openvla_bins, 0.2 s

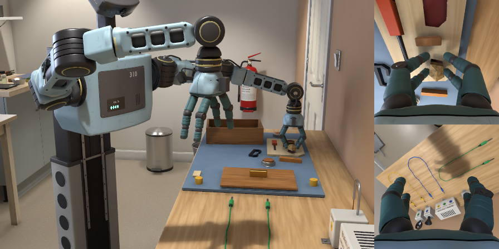R 49 9 991, 1 97 25, 62 -20 75, 112, tips 19 -66 131, 19 66 131, -19 66 131, -19 -66 131. L 432 81 1766, 1 97 25, 98 4 -21, 24, tips 19 20 131, 19 -20 131, -19 -22 131, -19 21 131. Base. Camera 1393, -1 -97 -25

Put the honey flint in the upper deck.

128 128 128 128 128 128 255 128 128 128 128 128 128 128 128 128 128 128 128 128 128 128 128 128 128 55 128 128 128 128 128 128 128 130 128 128 126 128 128 128 128
